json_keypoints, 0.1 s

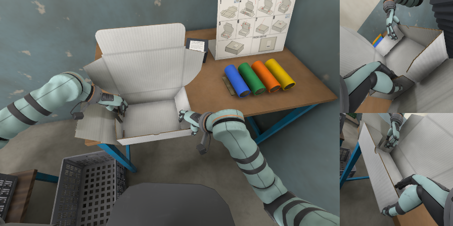R 384 -56 845, 7 5 -100, 76 64 9, 60, tips 14 8 106, 18 78 107, 4 84 105. L 442 214 843, 1 -1 -100, -31 95 -1, 0, tips 10 -35 105, 17 -43 106, 4 -45 104. Base. Head 2 50. Camera 139 3 1336, 53 2 -85, 3 -100 0
{"right": {"points": [375.1, -62.4, 965.0, 353.1, -81.9, 841.9, 414.4, -30.5, 849.0], "thumb": [13.5, 8.0, 105.9], "index": [17.6, 77.9, 106.9], "middle": [4.2, 84.2, 105.0]}, "left": {"points": [441.2, 214.6, 962.7, 439.2, 223.4, 842.6, 445.5, 204.4, 842.8], "thumb": [10.3, -34.6, 104.5], "index": [17.2, -42.7, 105.5], "middle": [4.3, -45.2, 104.3]}, "base": [0.0, 0.0, 0.000], "head": [0.030, 0.870]}

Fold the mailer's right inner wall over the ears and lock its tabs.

{"right": {"points": [376.4, -71.1, 963.5, 360.2, -90.1, 841.1, 405.2, -37.4, 846.7], "thumb": [13.5, 15.0, 104.9], "index": [17.6, 73.8, 106.9], "middle": [3.2, 77.2, 105.0]}, "left": {"points": [443.1, 215.8, 955.2, 440.4, 225.0, 835.2, 446.7, 206.0, 835.2], "thumb": [16.0, -64.6, 88.5], "index": [15.3, -22.7, 95.1], "middle": [4.2, -37.7, 100.8]}, "base": [0.0, -0.1, 0.000]}
